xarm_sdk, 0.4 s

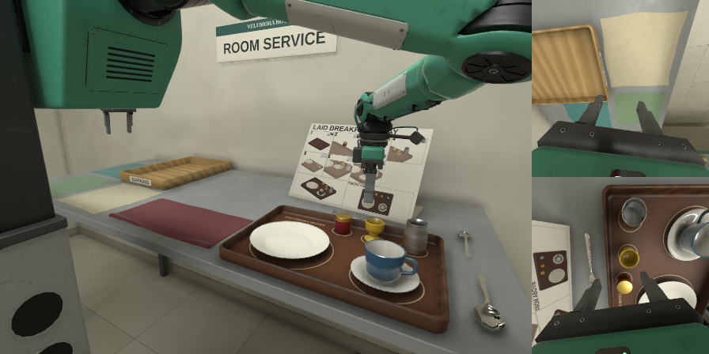R 447 -461 121, 0 -1 -100, -98 -17 0, 72. L 371 433 243, 6 25 -97, -96 26 0, 62. Base. Camera -258 -571 335, 84 49 -25, 50 -86 0
right.set_servo_cartesian([446.9, -460.8, 121.3, 179.9, -0.3, -80.0])
right.set_gripper_position(558)
left.set_servo_cartesian([370.8, 432.6, 243.1, 179.8, 14.7, -105.3])
left.set_gripper_position(482)
base.move(0.0, 0.0, 0.0)

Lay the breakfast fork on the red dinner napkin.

right.set_servo_cartesian([507.6, -442.8, 90.4, 180.1, -0.3, -87.8])
right.set_gripper_position(512)
left.set_servo_cartesian([370.9, 432.9, 242.9, 179.8, 14.7, -105.3])
base.move(-0.1, 0.2, 0.0)
